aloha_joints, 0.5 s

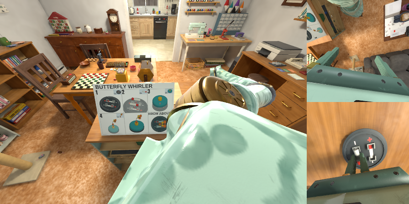R joints 119 133 -117 69 -131 92 -129, -9 -741 44, -2 -1 -100, 68 -73 -1, 13. L joints 167 45 -107 104 -92 139 -173, 285 219 569, 13 0 -99, -1 100 0, 110. Torso joints 396. Base. Head -63 46. Camera 83 -72 574, 32 -62 -72, -89 -45 0
[2.919, 0.782, -1.874, 1.812, -1.604, 2.432, -3.011, 1.00, 2.069, 2.327, -2.034, 1.208, -2.287, 1.599, -2.244, 0.11, 0.396, 0.000, 0.000, 0.000, -1.100, 0.801]

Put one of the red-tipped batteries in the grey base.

[2.920, 0.785, -1.876, 1.812, -1.606, 2.433, -3.014, 1.00, 2.092, 2.323, -2.063, 1.184, -2.280, 1.580, -2.244, 0.21, 0.396, 0.000, 0.000, 0.000, -1.100, 0.801]
